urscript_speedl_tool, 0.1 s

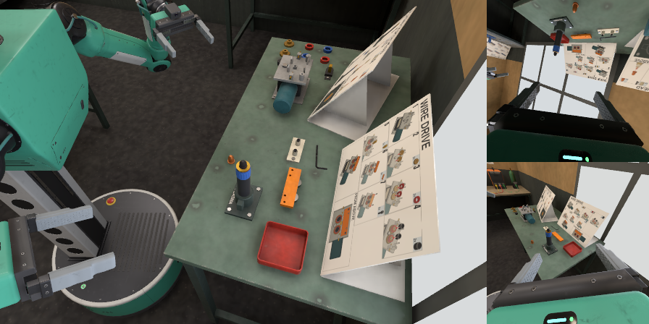R -224 411 193, 79 36 49, 59 -27 -76, 110. L -149 459 770, 58 29 -76, 78 5 62, 110. Camera 762, -2 78 62, 100 2 0

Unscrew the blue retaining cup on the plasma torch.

speedl(in_tool([0.000, 0.000, 0.000, 0.00, 0.00, 0.00]), a=5) # right
rq_move(0) # right
speedl(in_tool([0.002, -0.006, 0.011, -0.01, 0.09, 0.02]), a=5) # left
rq_move(0) # left
